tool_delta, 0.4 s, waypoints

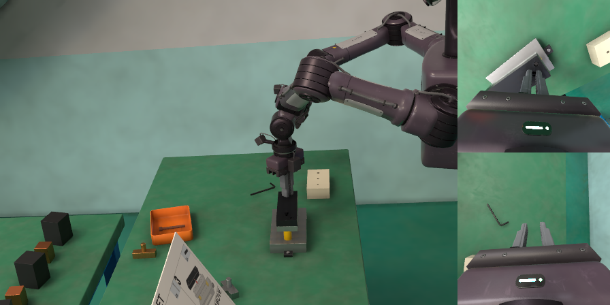R 81 896 2145, -53 81 23, 0 -28 96, 26. L 81 944 1814, 0 100 0, 73 0 69, 8. Base. Camera 1053, -4 41 91, 100 9 0

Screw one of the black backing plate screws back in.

R500500500500500500500 L501500500500500602492 B500500500
